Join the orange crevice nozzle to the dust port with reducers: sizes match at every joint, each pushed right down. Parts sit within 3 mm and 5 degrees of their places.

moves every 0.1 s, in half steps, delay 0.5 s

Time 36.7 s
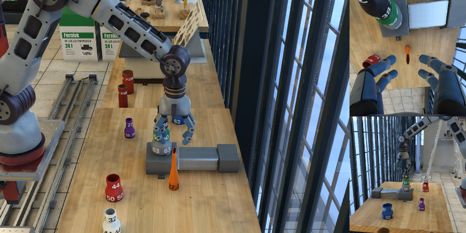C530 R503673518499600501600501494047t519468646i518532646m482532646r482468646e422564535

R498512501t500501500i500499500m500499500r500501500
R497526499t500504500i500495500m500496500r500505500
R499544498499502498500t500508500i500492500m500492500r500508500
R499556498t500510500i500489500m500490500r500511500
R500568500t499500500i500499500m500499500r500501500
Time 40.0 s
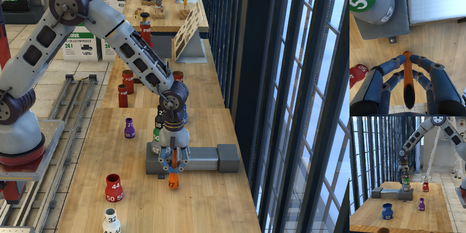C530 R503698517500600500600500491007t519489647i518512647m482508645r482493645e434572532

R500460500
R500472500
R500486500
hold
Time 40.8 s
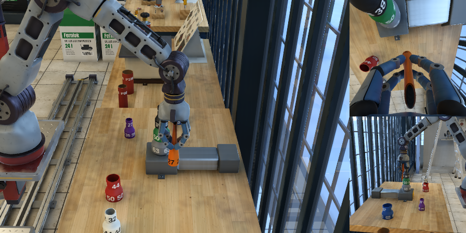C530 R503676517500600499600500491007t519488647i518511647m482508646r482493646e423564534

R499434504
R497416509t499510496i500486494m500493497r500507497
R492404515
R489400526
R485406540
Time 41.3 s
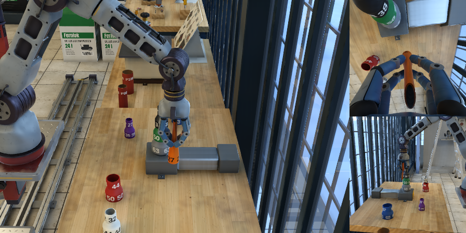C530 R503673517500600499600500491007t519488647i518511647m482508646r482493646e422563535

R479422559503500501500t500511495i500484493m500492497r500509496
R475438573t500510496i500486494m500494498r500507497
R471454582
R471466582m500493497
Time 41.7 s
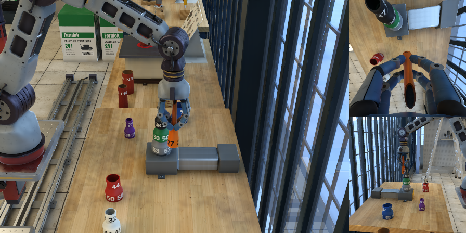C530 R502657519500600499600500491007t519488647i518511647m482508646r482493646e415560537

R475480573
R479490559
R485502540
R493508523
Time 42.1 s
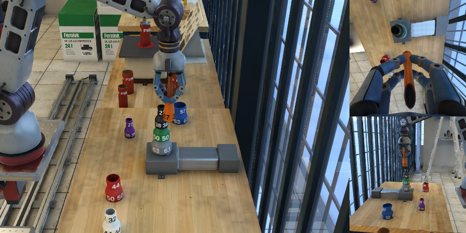C530 R498640530500600500600500492007t519488647i518511647m482508646r482493646e406556541

R497508509
hold
hold
hold
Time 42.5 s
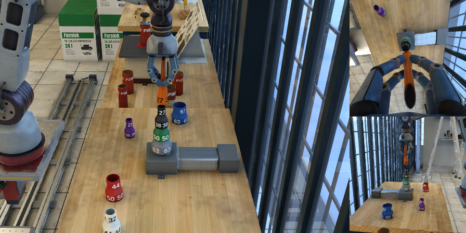C530 R493635545500600500600500491007t519488647i518511647m482508646r482493646e400554545

R501508497504500499500
R503516497505500496500
R503520497505500496500
R502520499
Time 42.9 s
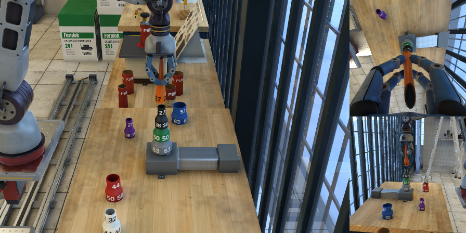C530 R492636548500600500600500491007t519488647i518511647m482508646r482493646e399553546

R500520500i501485493m501494497r501507497
R500522500
R500522500
R500524500
R498524501
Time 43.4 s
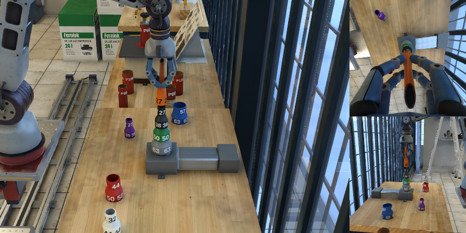C530 R492639548502600503600499491007t519488647i518511647m482508646r482493646e399553546

R500522500
R500518500
R500516500
R500512500
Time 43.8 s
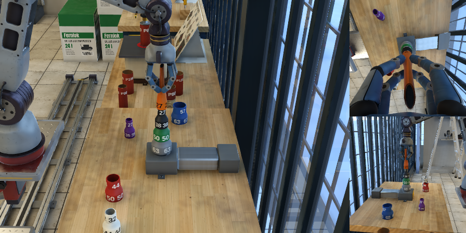C530 R492644548502600503600498491007t519488647i518511647m482508646r482493646e400554545

R500510500t499511495i501485493m501494498r501507497
Rt499513494i501483492m501492497r501509496
Ri501482491m501490496r501510495
Rt499513494i501481491m501489495r501511495
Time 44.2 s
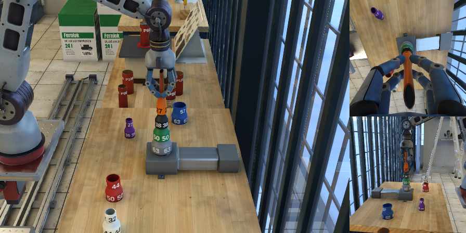C530 R492648548502600503600498491007t519488647i518511647m482508646r482493646e402554545

Ri501481491m501489495r501510495
Rt499510496i501485494m501492497r501508497
R500506500t500503499i500495498m500497499r500503499
R500504500t500499500i500501500m500501500r500499500
R500502500
R500498500t500499500m500501500r500499500
R500486500i500501500m500501500r500499500
R500472500t500497500i500502500m500503500r500497500
R500450500t500493499i500507499m500509500r500490500
R500432500t500490500i500510500m500513501r500486501
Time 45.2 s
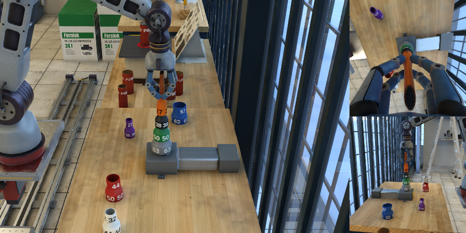C530 R492649548502600504600498491009t519487647i518513647m482509646r482493646e402554545

R500412500t500489500i500512500m500514501r500485501
R496402501t500489500i500512500m500513501r500486501
R481404500t500489500i500511500m500512500r500487500
R460414500t500489500i500511500m500512500r500488500
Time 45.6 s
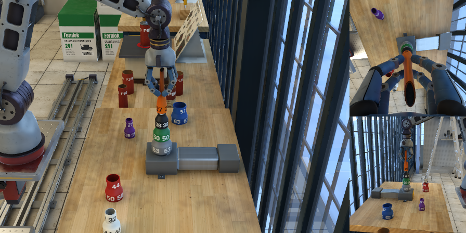C530 R492645548502600503600498491013t519485647i518515647m482510646r482491646e401554545

R437434499t500489500i500512500m500512500r500488500
R422458499t500490500i500511500m500512500r500488500
R424480497500500500500
R436490497r500495500
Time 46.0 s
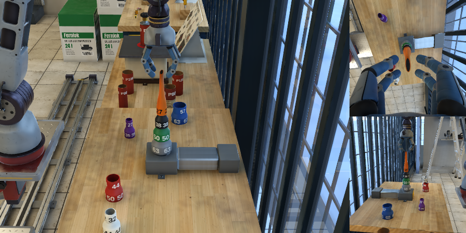C530 R492627548502600503600498491039t519472647i518528646m482526647r482474647e397553545

R453496498
R468498499
R485500500
R496500499
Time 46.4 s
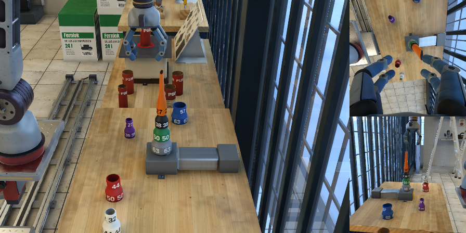C530 R479615548502600503600498491065t519459647i518540647m482540647r482460647e385550545

hold
R500498500
hold
hold
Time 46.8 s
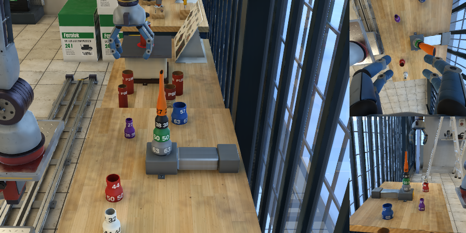C530 R470614547503600503600498491069t519457647i518543646m482542647r482457647e374549545

hold
hold
hold
hold
hold
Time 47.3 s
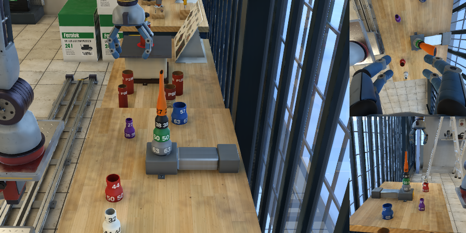C530 R470614547502600503600498491069t519457647i518543646m482543647r482457647e374549545

hold
hold
hold
hold
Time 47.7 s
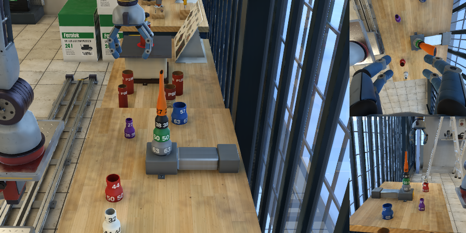C530 R470614547502600503600498491069t519457647i518543646m482543647r482457647e374549545

hold
hold
hold
hold
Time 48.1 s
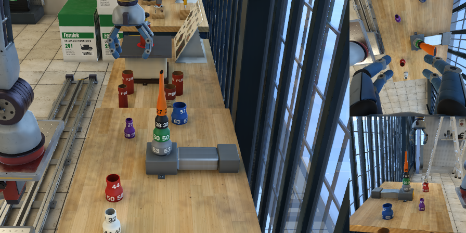C530 R470614547502600503600498491069t519457647i518543646m482543647r482457647e374549545

done
